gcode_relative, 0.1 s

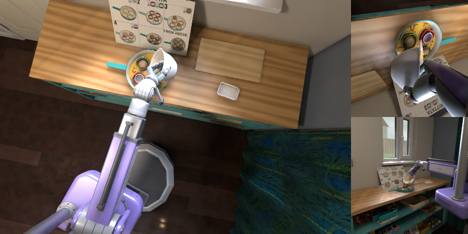R 754 86 195, 90 -33 -28, -1 63 -77, 0, tips 16 41 121, 21 54 121, 5 53 123, -13 54 119, -27 50 106. Base. Camera 501 -97 1105, 7 4 -100, 47 -88 0

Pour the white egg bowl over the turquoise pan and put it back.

G91 G1 X-0.1 Y0.7 Z0.3 A-0.2 B-0.3 C0.0 S0.5
